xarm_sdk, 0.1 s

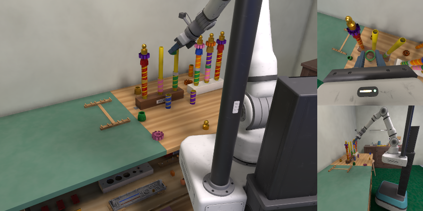R 634 154 1096, 47 50 -73, 74 -67 2, 30. Base. Camera -639 410 1547, 85 -13 -50, -14 -99 1
arm.set_servo_cartesian([634.0, 153.8, 1096.3, 178.2, -43.2, 49.2])
arm.set_gripper_position(234)
base.move(0.0, 0.0, 0.0)

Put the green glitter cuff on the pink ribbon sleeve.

arm.set_servo_cartesian([662.4, 165.1, 1121.5, 179.5, -44.8, 41.0])
arm.set_gripper_position(190)
